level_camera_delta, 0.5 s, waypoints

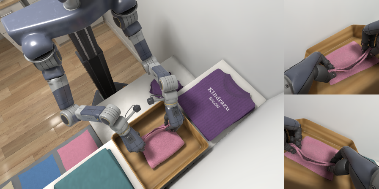R 1 850 93, 30 95 0, 51 -16 -85, 0, tips 14 36 126, 18 52 126, 4 51 127, -13 47 122, -28 49 110. L 123 852 164, -15 95 -26, -49 16 86, 1, tips 14 -34 126, 20 -50 125, 5 -51 126, -13 -47 121, -28 -49 109. Base. Camera 1286, 0 93 37, 100 0 0

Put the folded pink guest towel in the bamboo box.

R500502500500500500499t503516494i502493497m500497497r500505500l500504500 L500502500500500500499t502484495i500503498m499502498r500496501l499496500 B500500500
